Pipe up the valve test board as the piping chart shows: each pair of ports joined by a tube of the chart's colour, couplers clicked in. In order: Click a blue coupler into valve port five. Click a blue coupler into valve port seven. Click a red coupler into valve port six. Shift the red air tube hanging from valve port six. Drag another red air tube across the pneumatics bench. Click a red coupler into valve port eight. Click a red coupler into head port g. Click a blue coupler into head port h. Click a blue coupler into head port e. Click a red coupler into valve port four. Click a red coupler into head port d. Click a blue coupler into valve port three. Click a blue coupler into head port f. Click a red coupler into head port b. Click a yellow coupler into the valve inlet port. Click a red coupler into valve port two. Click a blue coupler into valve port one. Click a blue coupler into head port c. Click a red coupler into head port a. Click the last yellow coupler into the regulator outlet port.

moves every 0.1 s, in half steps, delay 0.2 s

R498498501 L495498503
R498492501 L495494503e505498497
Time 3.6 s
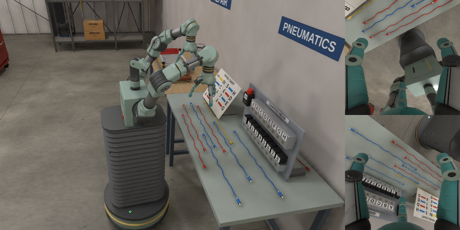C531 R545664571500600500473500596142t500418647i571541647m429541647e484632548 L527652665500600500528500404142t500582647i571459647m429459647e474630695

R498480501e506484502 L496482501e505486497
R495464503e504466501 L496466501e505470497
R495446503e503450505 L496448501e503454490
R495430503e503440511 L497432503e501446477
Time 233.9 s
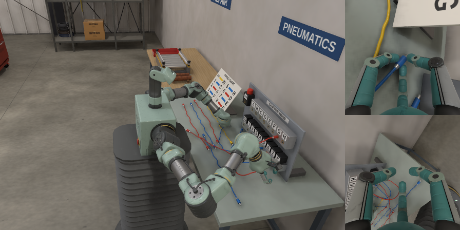C531 R605696458560579513423561483032t500476646i521512647m480512647e524673403 L607774678529564572523423559019t500519646i515493645m485493645e536695657

Lt500492496i486506492m514506493
Li485506492m515506492
hold
L498494501i485504492m515505492
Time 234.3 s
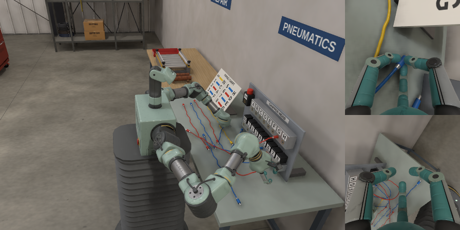C531 R605696458560579513423561483032t500476646i521512647m480512647e524673403 L607774678529564571524423559011t500511642i513496644m486495644e536695657

L498486501
L498474501
L498462501
L498454501m515504492
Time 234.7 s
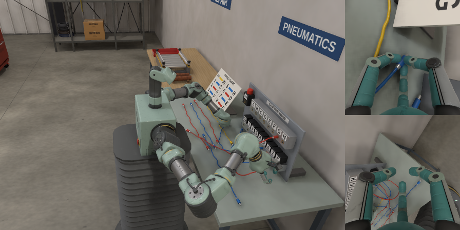C531 R605696458560579513423561483032t500476646i521512647m480512647e524673403 L607773678529564572524423559010t500511642i513496644m486495644e536694657

L498450501
L498452501t500496498
L498466499
hold
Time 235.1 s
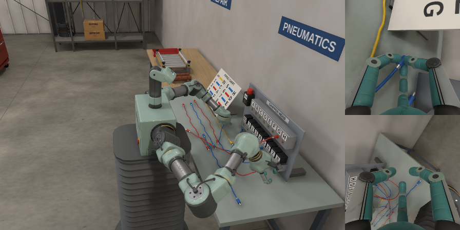C531 R605696458560579513423561483032t500476646i521512647m480512647e524673403 L607767678529564572523423559010t500511642i513496644m486495644e535689659

hold
Li485503492
Lm516504492
L496496501
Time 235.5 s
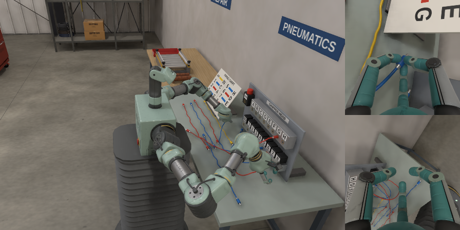C531 R605696458560579513423561483032t500476646i521512647m480512647e524673403 L607764678529564572523423559010t500511642i513496644m486495644e535688659

L497480497
L497456491
L499436462496504501500
L501426427491508503500e509440490
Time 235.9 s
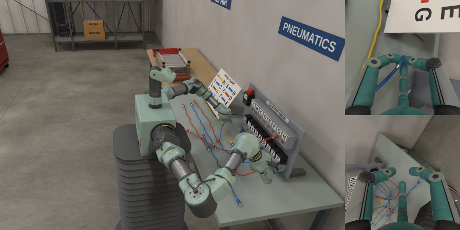C531 R605696458560579513423561483032t500476646i521512647m480512647e524673403 L607763678528564572523423559010t500511642i513496644m486495644e535687659

L502428396486512506500
L503432380483516509500
L503438373480518511500
L503440371480520511500
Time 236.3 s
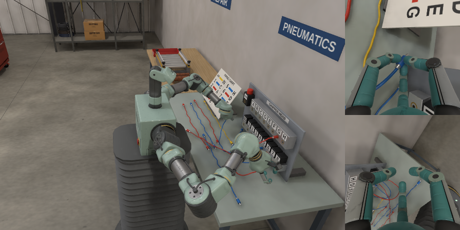C531 R605696458560579513423561483032t500476646i521512647m480512647e524673403 L608751664531569566529427562010t500511642i513496644m486495644e536677658

L501442371480520511500i484503492
L502442369480522511500
L501442371479522513500m517504491
L504444370481524513500
